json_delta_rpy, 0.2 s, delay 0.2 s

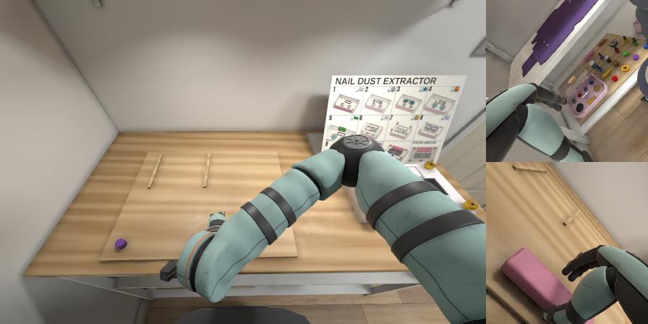R 334 62 844, 0 0 -100, 100 2 0, 49, tips 12 9 105, 18 70 106, 4 71 106. L 70 332 469, 0 0 -100, -100 0 0, 81, tips 13 10 103, 18 -89 104, 3 -89 105. Base. Head 0 38. Camera 174 1 1311, 66 0 -75, 0 -100 0

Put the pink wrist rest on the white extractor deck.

{"right": {"position": {"x": -0.2, "y": -0.1, "z": -4.1}}}
